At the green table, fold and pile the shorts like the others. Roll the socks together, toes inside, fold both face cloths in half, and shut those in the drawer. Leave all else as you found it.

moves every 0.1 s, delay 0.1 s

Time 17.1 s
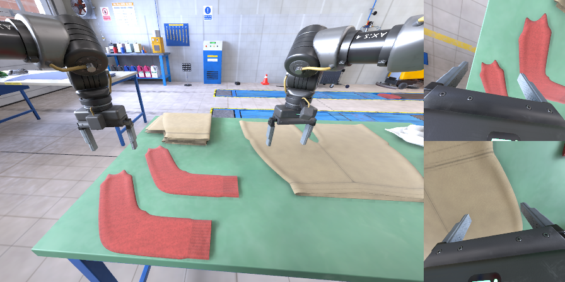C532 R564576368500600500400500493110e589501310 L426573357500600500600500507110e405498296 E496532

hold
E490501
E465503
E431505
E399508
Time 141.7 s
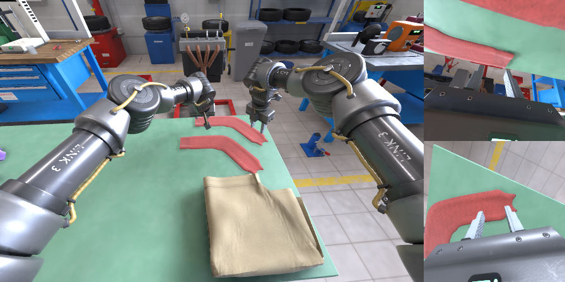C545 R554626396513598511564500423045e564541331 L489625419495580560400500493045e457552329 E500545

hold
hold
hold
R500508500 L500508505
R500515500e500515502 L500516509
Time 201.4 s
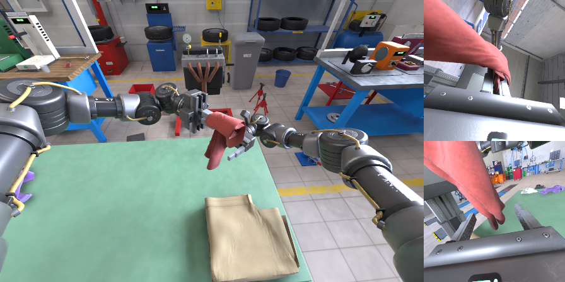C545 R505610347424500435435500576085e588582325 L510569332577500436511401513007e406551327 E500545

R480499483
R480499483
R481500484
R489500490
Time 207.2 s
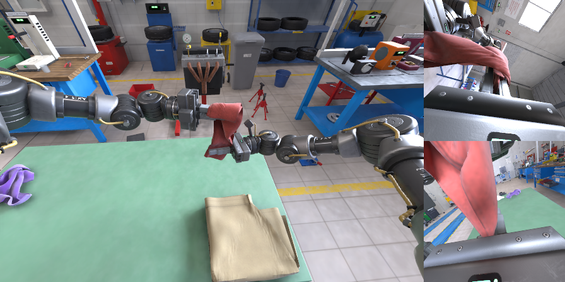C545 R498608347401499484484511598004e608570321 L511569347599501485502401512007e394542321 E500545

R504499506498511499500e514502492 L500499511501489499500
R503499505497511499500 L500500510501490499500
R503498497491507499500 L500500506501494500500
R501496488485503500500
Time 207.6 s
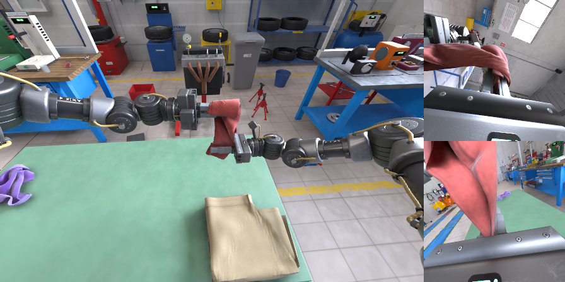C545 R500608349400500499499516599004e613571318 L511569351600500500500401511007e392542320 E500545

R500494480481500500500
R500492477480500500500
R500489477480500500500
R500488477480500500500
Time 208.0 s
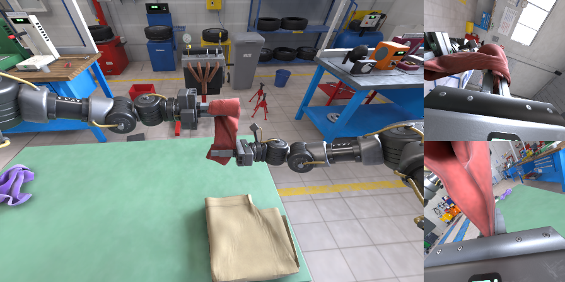C545 R500605341400500500500541591004e618570315 L511569351600500500500401511007e393542320 E500545

R500487478480500500500
R500487481482500500500
R500491488488499500500
Re500495501
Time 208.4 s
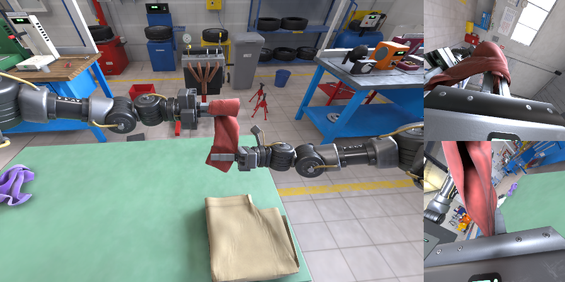C545 R500600333400501500500563577004e622568313 L511569351600500500500401511007e392542320 E500545

hold
R500500500
hold
hold
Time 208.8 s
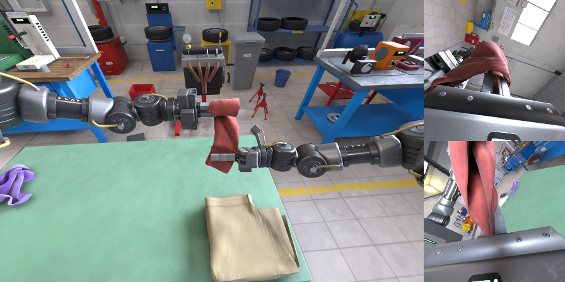C545 R500600332400500499499565576004e621567313 L511569351600500500500401511007e393542320 E500545

hold
R501501499
hold
hold
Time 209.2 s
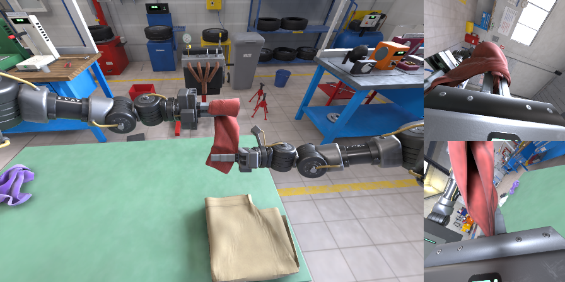C545 R500600332400500499500565576004e622567313 L511569351600500500500401511007e393542320 E500545

hold
R500493493492501500500
R500486486484501500500
R500482483481500500500
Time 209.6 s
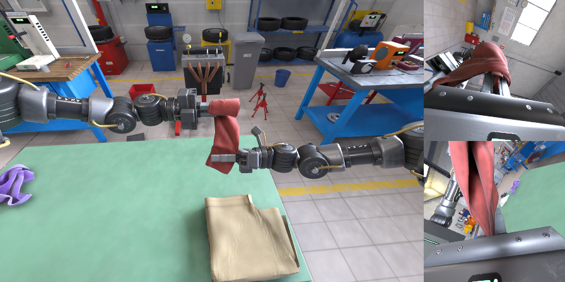C545 R500598330400500500500570572004e622567313 L511569351600500500500401511007e393542320 E500545

R500481484481500500500
R500481487480500500500
R500480489480500500500
R500480490481499500500e504487498
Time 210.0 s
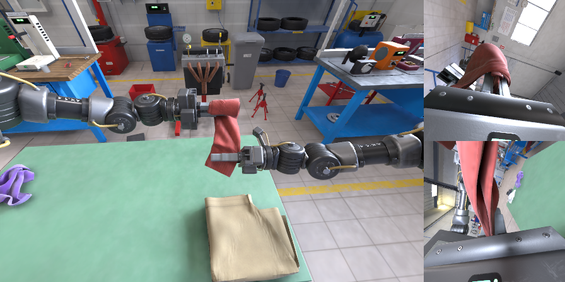C545 R500590324400501500500589546004e626563310 L511569351600500500500401511007e392542320 E500545

R500479491481500500500e503486498
R500478492480500500500e505485498
R500478494480500500500
R500478495481500500500
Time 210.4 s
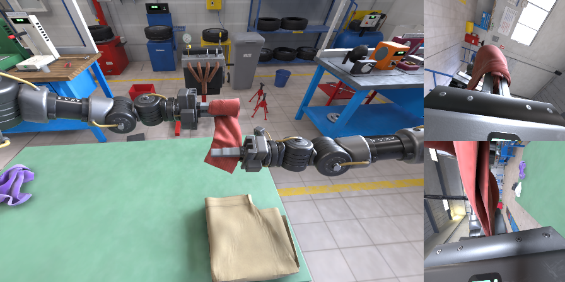C545 R500581321400500499500598520004e628557309 L511569351600500500500401511007e393542320 E500545

R500479497481500500500
R500479499480500500500
R500479500480500500500
R500479501480500500500e500484499
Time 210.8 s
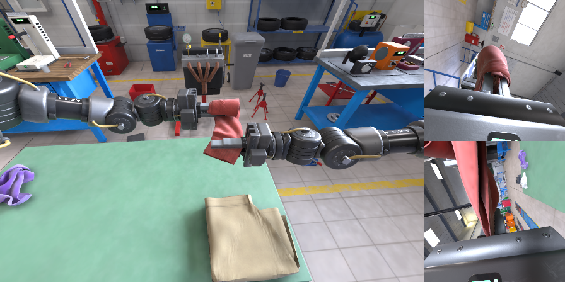C545 R500572320400500499500600493004e629552308 L511569351600500500500401511007e392542320 E500545

R500479503481500500500
R500480504481500500500
R500481505480501500500
R500481507480501500500
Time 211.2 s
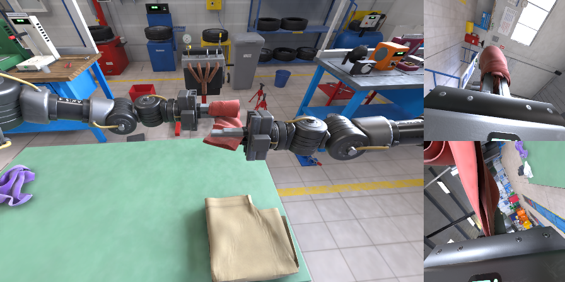C545 R500565322400500499500594466004e629547308 L511570351600500500500401511007e393542320 E500545

R500482509480500500500 L500499500
R500483510480500500500e498487499
R500484510481500500500
R500485511481500500500
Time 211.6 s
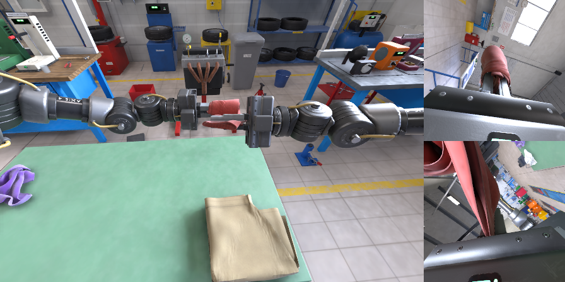C545 R500558325400500499500583444004e629543307 L511569351600500500500401511007e392542320 E500545

R500486511482500500500
R500491507488500500500
hold
hold
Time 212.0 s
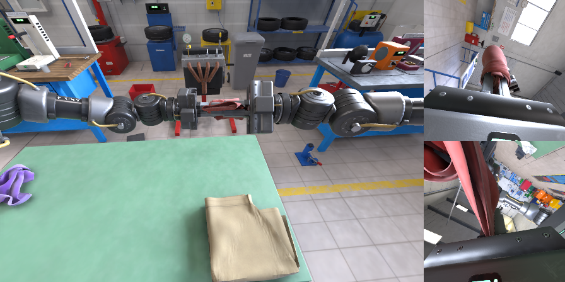C545 R500553329400500499501569428004e628540307 L511569351600500500500401511007e392542320 E500545

hold
hold
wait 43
R500495505491500500500
R499490511484500500500
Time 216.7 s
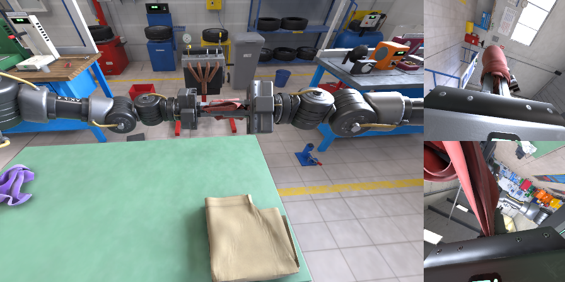C545 R500553329400500499500569427004e628540307 L511569351600500500500401511007e392542320 E500545

R498487514481500500500e496491502
R498488514480500499500
R499490515480501499500
R499491515480501500500
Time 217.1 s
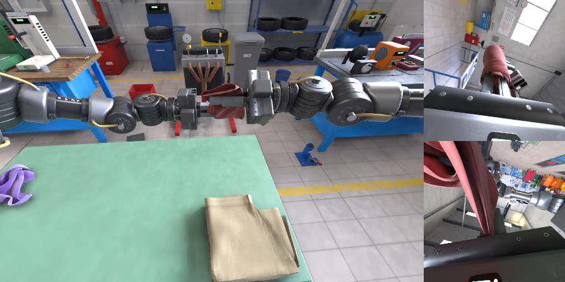C545 R500548335400500499501543410004e626537308 L511569351600500500500401511007e393542320 E500545

R499492515481500500500
R499493516481500500500
R499494517481500500500
R499496517480501500500e493499505
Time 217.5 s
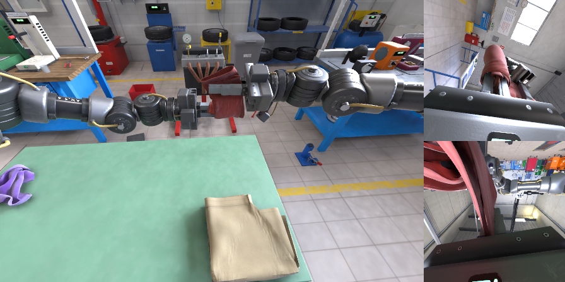C545 R499546341400500499501520402004e624538310 L511569351600500500500401511007e392542320 E500545

R499497516480500500500
R500499516481500500500
R500500516481500500500
R500501516480500500500
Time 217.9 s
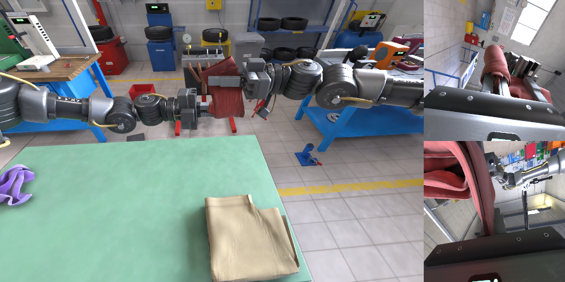C545 R499545349400499499501489401004e622539312 L511569351600500500500401511007e393542320 E500545

R500502516480500499500
R500504515481500499500
R500505514484501500500
R500505514487500500500e494505505
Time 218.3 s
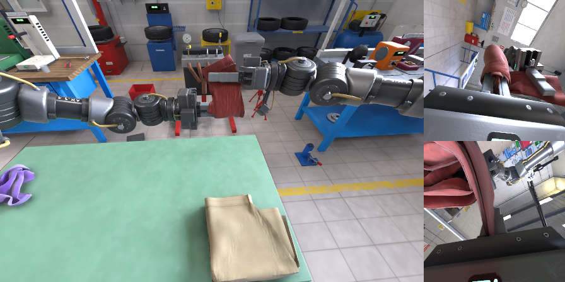C545 R499546355400500500500464407004e619542314 L511569351600500500500401511007e393542320 E500545

R501506514488500500500e494504505
R500507513488500500500e494505505
R500508512488500500500
R500509511489500499500
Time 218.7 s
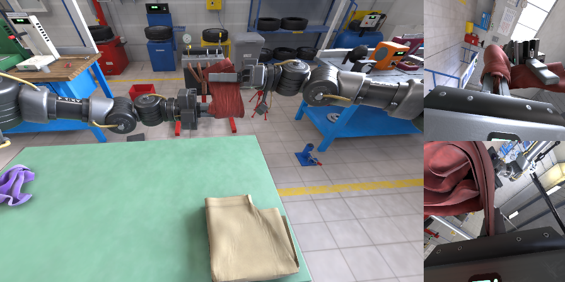C545 R499549360400499500501450413004e618544316 L511569351600500500500401511007e392542320 E500545

R500509510489500499500
R500509510488500500500
R501511509488500500500
R501511508488500500500
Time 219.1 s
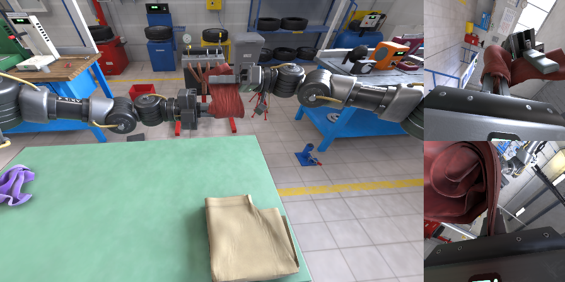C545 R499553364400500500500436423004e616548318 L511569352600500501500401511007e393542320 E500545

R500511507488500500500
R500511507488500500500
R500511506489500499500
R500512505489500499500
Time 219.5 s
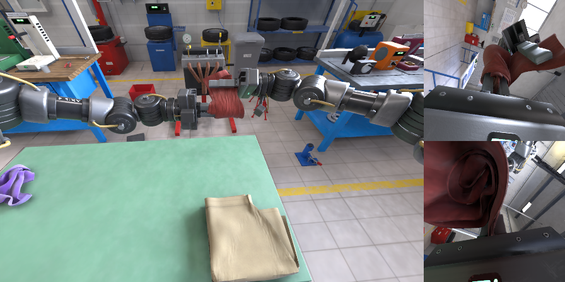C545 R499558367400500500500423436004e614553319 L511569352600500501500401511007e392542320 E500545

R501512504489500500500e498507502
R501512504488500500500e498507502
R501512503488500500500e499507502
R500513502488500500500
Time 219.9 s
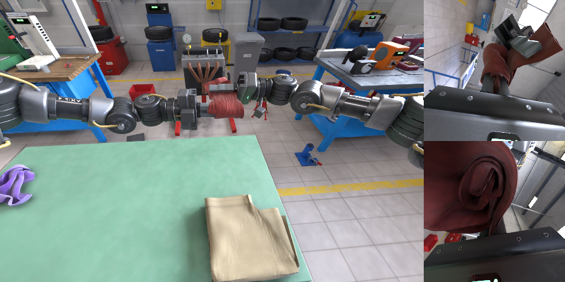C545 R499563368400500500500413450004e614555319 L511570352600501501501401511007e392542320 E500545

R500513501489500500500
R501512501489500500500
R501512500488500499500
R501512499489500499500
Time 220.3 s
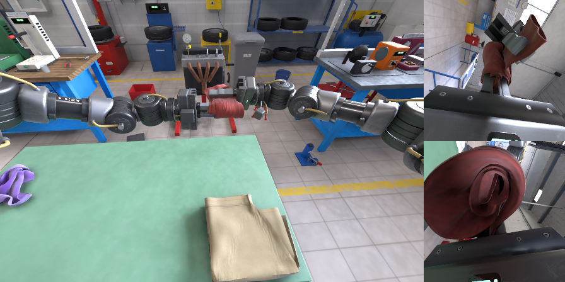C545 R499567368400500500500406465004e614559319 L511570352600501501501401511007e392542320 E500545

R501509500493500500500
hold
hold
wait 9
R501499500
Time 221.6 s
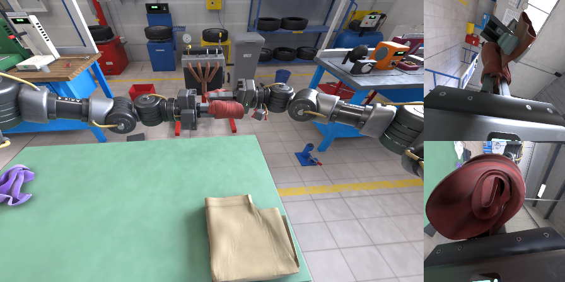C545 R499568367400499500501404471004e614560319 L511570352600501501501401512007e392542320 E500545

R501496499500500499510
R501496500500500499506
hold
hold
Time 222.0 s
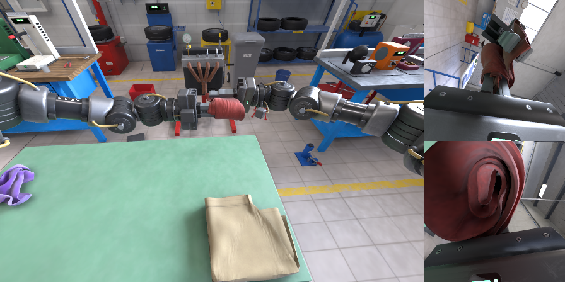C545 R499567367400500500500404471010e614559319 L511569351600501500501401511007e392542320 E500545

R499500500501500501510
hold
R500500500500500500500
hold
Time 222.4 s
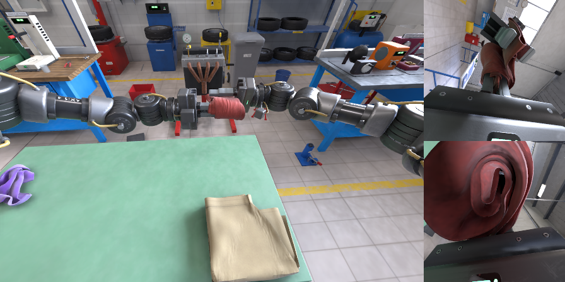C545 R499567367400500500500404471020e614560319 L511569351600500500500401511007e392542320 E500545

R500500500500500500510
hold
R501500501 L500500500500500500506
R507500505
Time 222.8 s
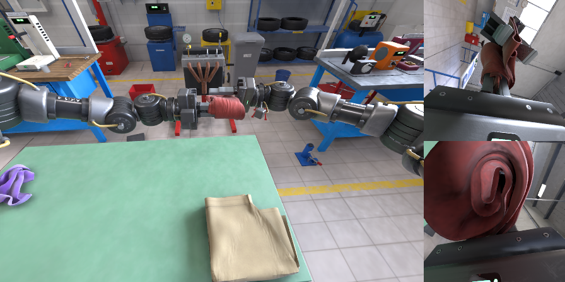C545 R499567368400500500500404471030e614560319 L511569351600500500500401511007e392542320 E500545

R514500509500500500505 L500500500501500500509
R518500512
R520499511500500500505 L500500499500500500503
R525497509
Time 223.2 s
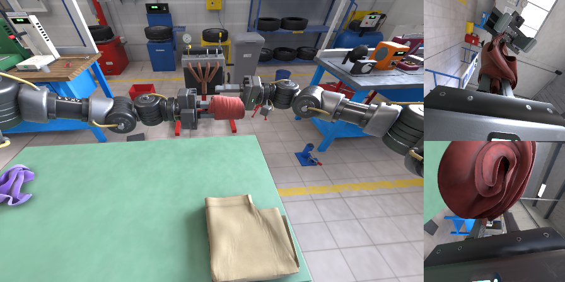C545 R505567372400500500500404471040e616560318 L511569351600500500500401510018e392542320 E500545

R532496506500500500505
R536495504 L500499500
R537495503500500500505
R536495504
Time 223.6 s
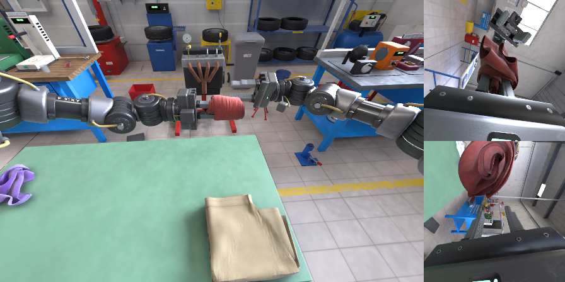C545 R520565374400500500500404471050e623560313 L511569351600500500500401510018e392542320 E500545

R533495504e514502489
R521497502e509504492
Re504503496
hold
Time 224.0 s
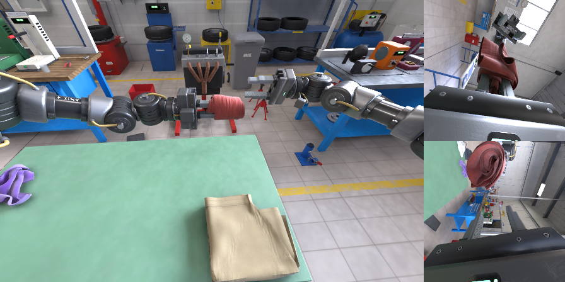C545 R529564375400500500500404471050e626561310 L511569351600500500500401510018e392542320 E500545

hold
hold
hold
R500499501
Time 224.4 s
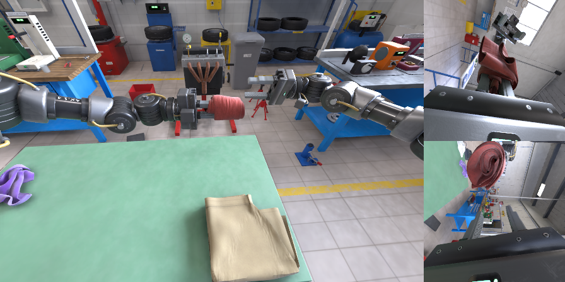C545 R529564375400500500500404471050e626561310 L511569351600500500500401510018e392542320 E500545

hold
hold
hold
R499497495504496494504
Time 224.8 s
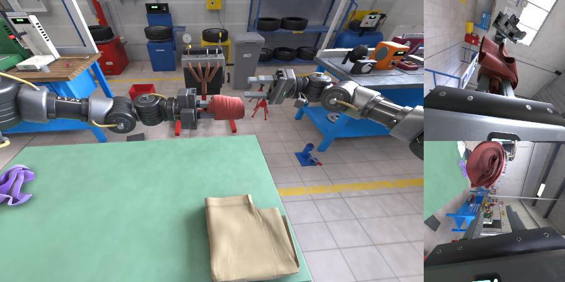C545 R529564375400500500500404471050e626561310 L511569351600500500500401510018e392542320 E500545

R499494491508492489508
R500491489510490487500
R500492489510490487505
R500492489510490486500
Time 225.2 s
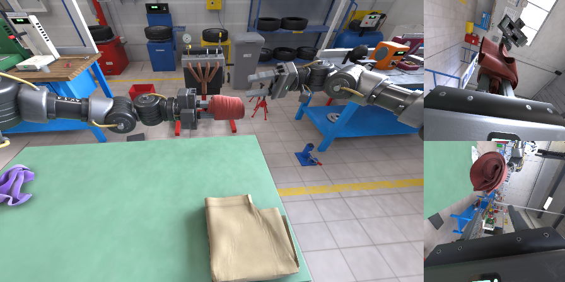C545 R529561371402517489489410458062e624548312 L511569351600500500500401510018e392542320 E500545

R500492489510490486504
R501492489510490487500
R501492490510490487504
R501492490510490486500
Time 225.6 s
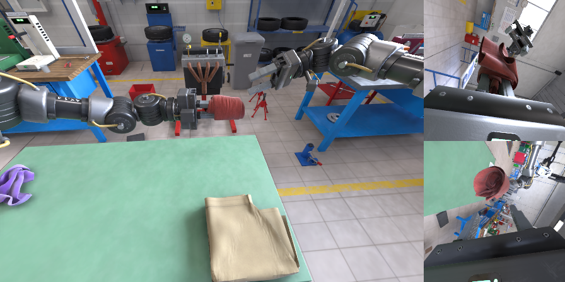C545 R529558367409537479480420444070e618532313 L511569351600500500500401510018e392542320 E500545

R501492490510491486503
R501492490510490486500
R502492490509490486504
R502491491509490486500
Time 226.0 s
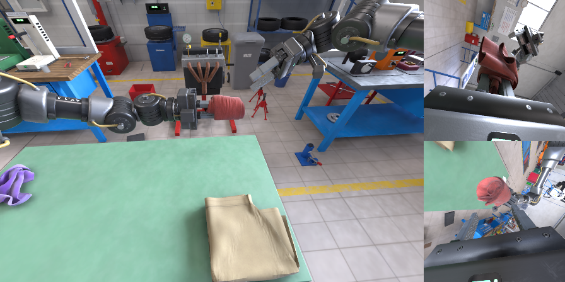C545 R530555363422557474474433430077e610515311 L511569351600500500500401510018e392542320 E500545

R501492492510490487504
R496496493510490487500
R492500494510490487504
R489502495510490486500
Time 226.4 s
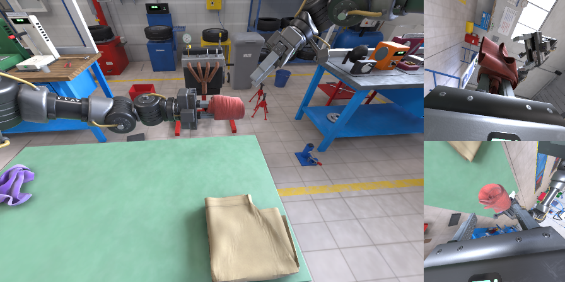C545 R528553360438574473474449418085e598501308 L511569351600500500500401510018e392542320 E500545

R488502495510491486504
R488501495510491486500
R490501495510490487504
R490501496510490487500
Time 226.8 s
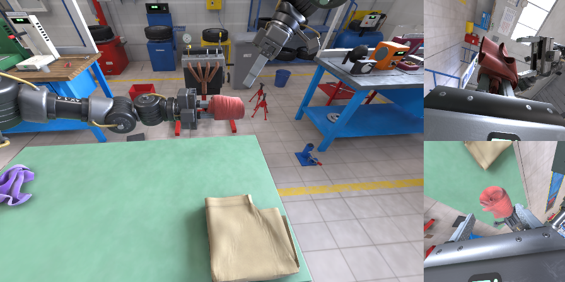C545 R524554358457588478478466409093e583491304 L511569351600500500500401510018e393542320 E500545

R490501496510490486504
R490500496510491486500e461485490
R489500496509491487504
R489500497509490487500
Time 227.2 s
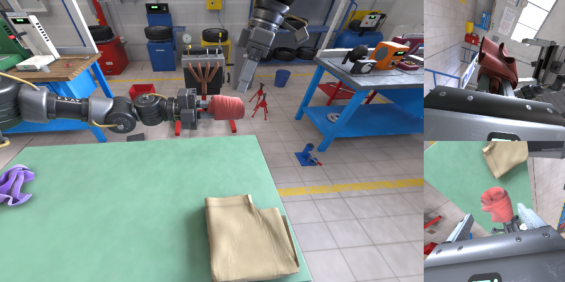C545 R520554357477596486486483403101e568484300 L511569351600500500500401510018e393542320 E500545

R490500497509491487500
R494500498506494492500e478495491
Re493500498
hold
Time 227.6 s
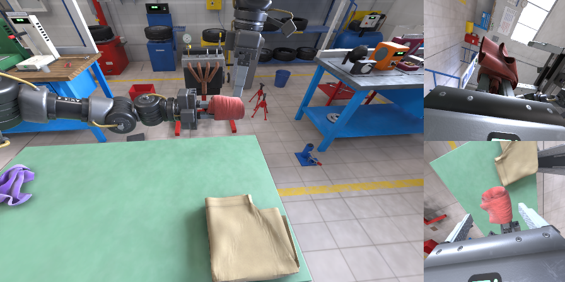C545 R517554356490599493494492400101e558482296 L511569351600500500500401510018e393542321 E500545

R502500501500500500500
hold
R497499498503498497504
R492499497506494492500e480496492
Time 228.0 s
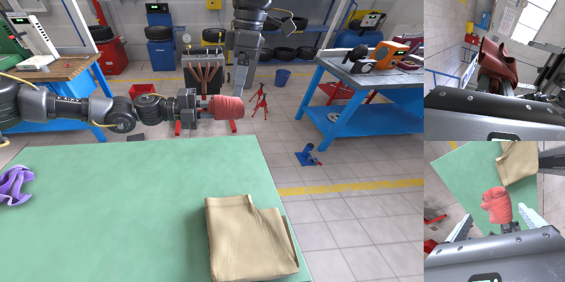C545 R517554356491599494495494400101e556481295 L511569351600500500500401510018e392542320 E500545

R491505497507494491500e479499495
R494515498e492505504
R499524500501499498500e504509512
R503527501e509512517
